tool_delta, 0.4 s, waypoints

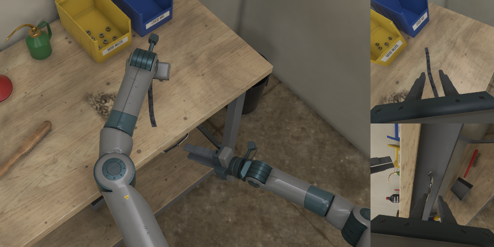R 46 1623 873, -81 34 47, 30 94 -17, 36. L -78 1458 1060, 6 88 46, 99 0 -12, 45. Camera 2427, 2 86 52, 100 -2 0

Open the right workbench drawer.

R501488538 L483490535508500485497
